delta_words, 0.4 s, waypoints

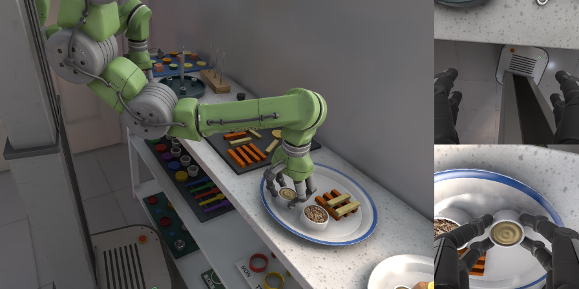R 223 532 556, 12 99 8, -66 2 75, 34, tips 19 -25 147, 18 25 147, -18 26 146, -18 -25 147. L -222 495 981, 0 100 0, 56 0 -83, 126, tips 18 74 147, 18 -74 147, -18 -74 147, -18 74 147. Base. Camera 565, 5 58 81, 100 -9 0

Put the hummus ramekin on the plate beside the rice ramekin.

R down 1 near 1 open 8t500495500i500505500m500505500r500495500 L right 0 tipaway 0
